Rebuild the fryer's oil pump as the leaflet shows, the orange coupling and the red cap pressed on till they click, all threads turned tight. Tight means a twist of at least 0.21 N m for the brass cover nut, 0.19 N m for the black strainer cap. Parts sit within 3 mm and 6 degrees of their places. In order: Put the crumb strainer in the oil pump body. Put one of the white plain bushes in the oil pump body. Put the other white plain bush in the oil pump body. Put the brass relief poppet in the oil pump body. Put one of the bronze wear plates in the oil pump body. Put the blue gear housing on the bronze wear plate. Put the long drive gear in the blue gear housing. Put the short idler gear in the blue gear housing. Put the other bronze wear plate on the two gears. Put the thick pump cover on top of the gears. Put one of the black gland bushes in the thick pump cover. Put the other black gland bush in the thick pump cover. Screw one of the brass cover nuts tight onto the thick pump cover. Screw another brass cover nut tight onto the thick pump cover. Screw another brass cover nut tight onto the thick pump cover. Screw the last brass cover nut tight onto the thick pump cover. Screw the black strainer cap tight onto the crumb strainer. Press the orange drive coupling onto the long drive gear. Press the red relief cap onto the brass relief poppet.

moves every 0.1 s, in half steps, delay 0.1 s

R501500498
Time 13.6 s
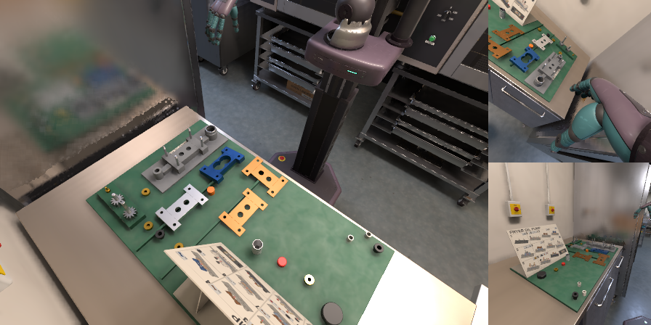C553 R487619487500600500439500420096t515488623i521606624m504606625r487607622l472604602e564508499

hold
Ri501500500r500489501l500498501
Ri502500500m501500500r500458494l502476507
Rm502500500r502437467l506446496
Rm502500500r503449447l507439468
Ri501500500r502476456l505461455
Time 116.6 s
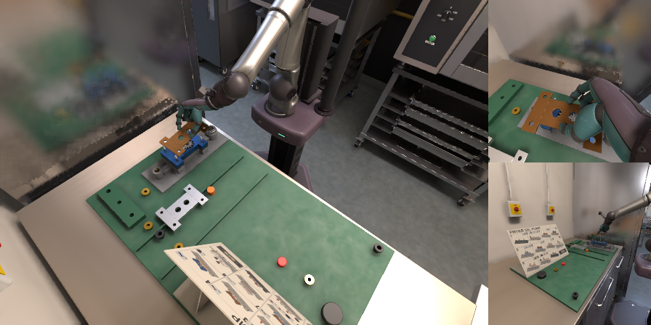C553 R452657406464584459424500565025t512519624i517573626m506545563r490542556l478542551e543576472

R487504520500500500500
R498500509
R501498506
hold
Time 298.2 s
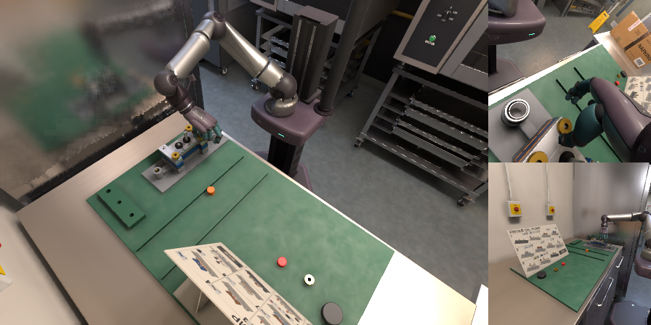C553 R472675414499600500594501465064t509501623i524579625m506579625r490541566l479539560e475617503

R531498489t507515501
R518498473t503517500
R500498470t498515500
R488500473t495512499
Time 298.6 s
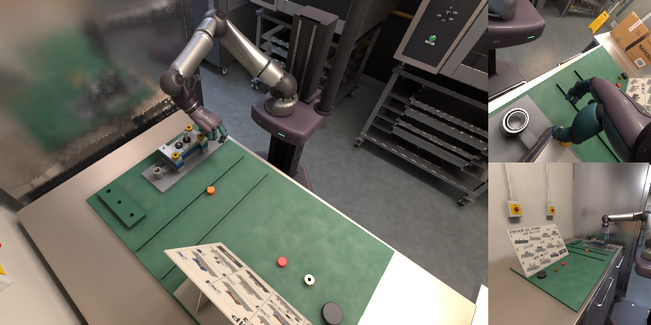C553 R475675413500600500594500465052t524513624i524579625m506579625r490541566l479539560e475617501

R480500477t492506500
R477500477t487504500
R471502485t488495501
R466504499t486489501
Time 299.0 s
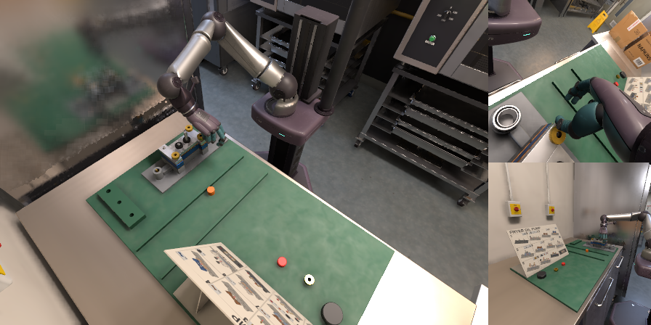C553 R473675409500600500593500465034t521530623i524579625m506579625r490541566l479539560e473617498

R472502514t489484501
R485502526t494480502
R501502528t500481501
R512502527t505483501
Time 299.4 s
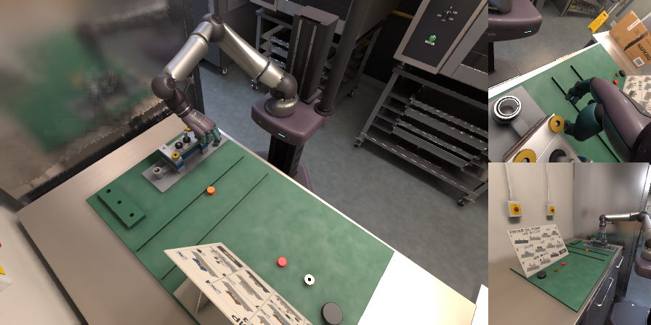C553 R469675410499600500594500465047t504517623i524579625m506579625r490541566l479539560e473618499

R521500521t509491501
R527498518t510498501
R530498510t510504501e508500516
R536498500t508509501
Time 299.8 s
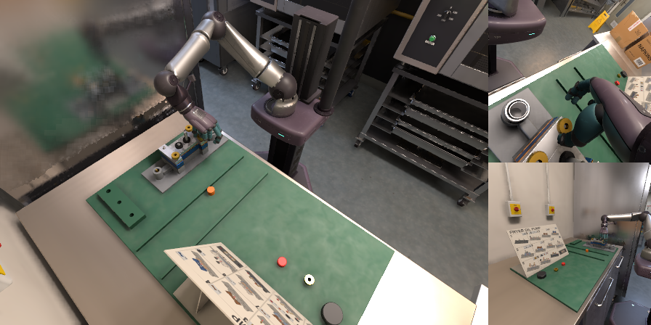C553 R472675414499600500594501465064t512501624i524579625m506579625r490541566l479539560e475617503

R528498486t505513501
R514498475t501515500
R499500472t497513500
R487500475t494510499
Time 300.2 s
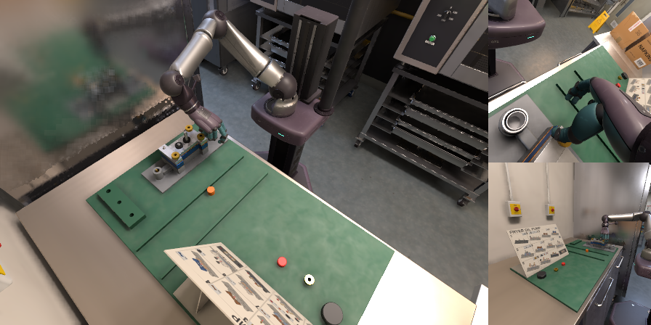C553 R475675413500600500594501465055t524510625i524579625m506579625r490541566l479539560e475617501

R483500477t492510500
R478500476t486510500
R475500481t482507500
R470500490t479504500
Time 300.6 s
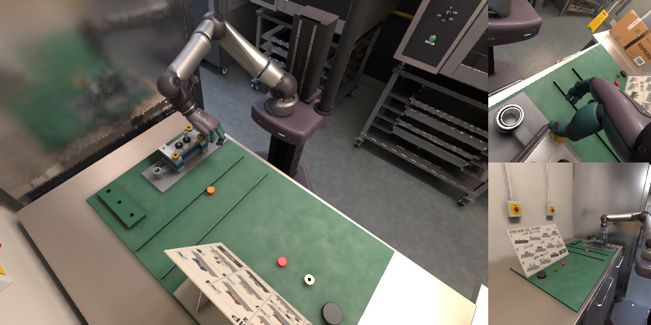C553 R473675411500600501593500463046t534518624i524579625m506579625r490541566l479539560e474618499

R470500500t472501499
R473500512t469497499
R479500514t467492500
R487500507t467493499
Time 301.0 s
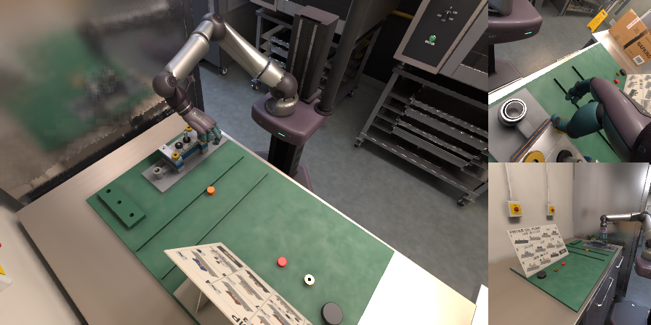C553 R469675413500600501593500463045t526519624i524579625m506579625r490541566l479539560e474618500

Rt477500497
Rt492500498
Rt510499502
Rt517499503
